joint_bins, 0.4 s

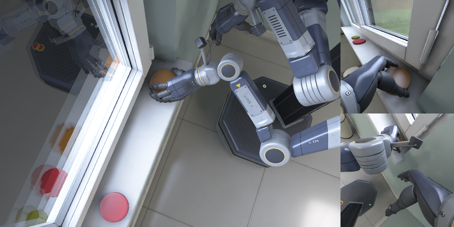R joints -59 98 50 121 -110 -111 -48, 308 -199 122, -40 14 -91, 85 -31 -42, 96, tips 15 -12 123, 21 106 124, 4 106 125, -13 107 122, -28 104 102. L joints -17 57 -51 80 -1 -80 99, 553 -192 21, 31 -55 -77, -93 -34 -13, 89, tips 20 3 126, 20 -95 127, 4 -107 125, -12 -105 121, -28 -99 105. Torso joints 553. Camera 680 142 970, -10 -23 -97, -92 40 0

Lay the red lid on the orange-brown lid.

128 128 128 128 128 128 128 255 128 128 128 128 128 128 128 128 128 128 128 128 128 128 128 127 133 131 129 131 123 125 255 125 138 124 129 117 124 128 126 127 128 122 126 128 121 124 128
